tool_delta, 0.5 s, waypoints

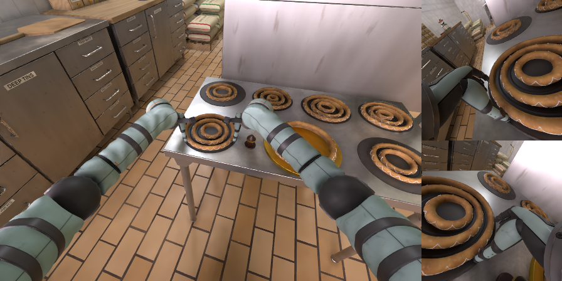R 91 502 529, -25 97 4, 12 -1 99, 54, tips 9 -6 104, 11 84 105, 5 36 62. L -97 503 529, 25 97 4, 12 1 -99, 54, tips 9 6 104, 12 -85 105, 5 -37 62. Base. Head 0 33. Camera 517, 0 72 69, 100 0 0

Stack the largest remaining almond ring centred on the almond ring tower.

R512500459499500500480t504510502i501492502m500500497 L513500459500500500497t506497501i501503501m500500500 B500500500
